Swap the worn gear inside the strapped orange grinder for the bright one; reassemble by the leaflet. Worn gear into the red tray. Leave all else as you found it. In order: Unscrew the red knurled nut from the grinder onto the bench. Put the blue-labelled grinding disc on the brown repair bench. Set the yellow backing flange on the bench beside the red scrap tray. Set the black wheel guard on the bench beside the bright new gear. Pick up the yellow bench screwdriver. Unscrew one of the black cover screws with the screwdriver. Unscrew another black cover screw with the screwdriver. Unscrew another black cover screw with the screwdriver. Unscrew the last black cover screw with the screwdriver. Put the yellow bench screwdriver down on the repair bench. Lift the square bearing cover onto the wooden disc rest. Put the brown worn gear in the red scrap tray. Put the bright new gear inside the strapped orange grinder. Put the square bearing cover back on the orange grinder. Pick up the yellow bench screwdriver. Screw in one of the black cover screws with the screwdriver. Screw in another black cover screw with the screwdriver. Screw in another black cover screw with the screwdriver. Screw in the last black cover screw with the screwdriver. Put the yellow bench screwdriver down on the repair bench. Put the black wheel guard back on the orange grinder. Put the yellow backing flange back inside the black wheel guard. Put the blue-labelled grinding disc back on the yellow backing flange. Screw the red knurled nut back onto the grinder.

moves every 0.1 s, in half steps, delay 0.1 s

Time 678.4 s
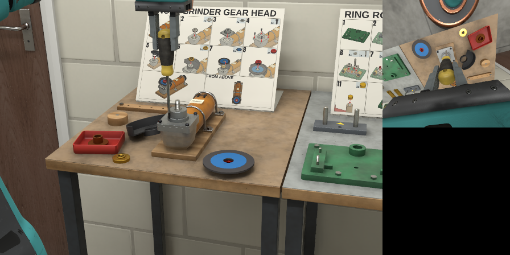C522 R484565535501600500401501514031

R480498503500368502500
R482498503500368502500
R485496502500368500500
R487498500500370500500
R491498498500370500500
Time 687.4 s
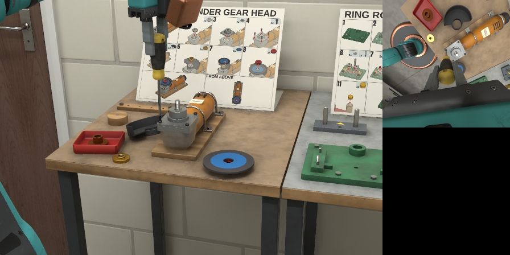C522 R480567536500600500575500566031

R498502499500640500500
R499502497500640500500
R499502497502632501500
R500502498500592502500
R500502498500548502500
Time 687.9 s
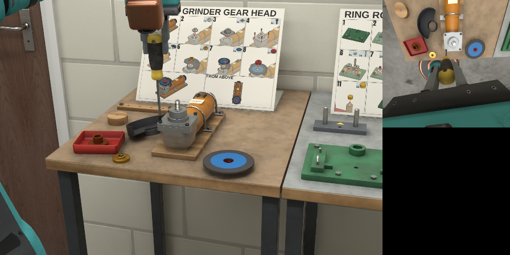C522 R479567536501600500597499475031

hold
R499502498
hold
R499500498500498500500
R499494498500486500500
R499486498500466500500
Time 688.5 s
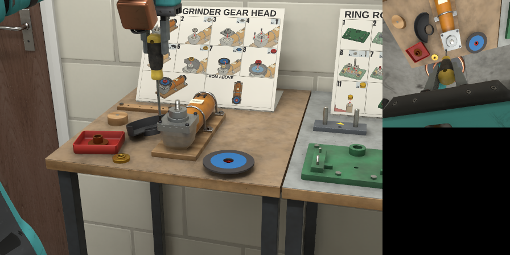C522 R479567536500600500595500470031

R499486498500430500500
R500490498500396500500
R500496498500372500500
R500496498500364500500
R501498498500364500500
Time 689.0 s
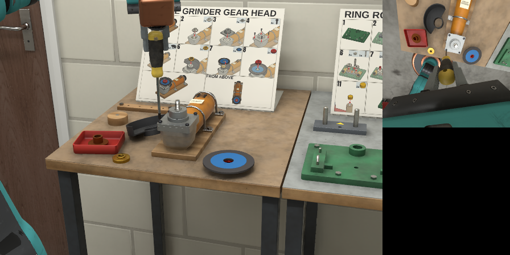C522 R479565536500600500594500535031

R500498500500364500500
R500498500500362500500
R499496498500362500500
R499496498502362499500
R499498498502364499500
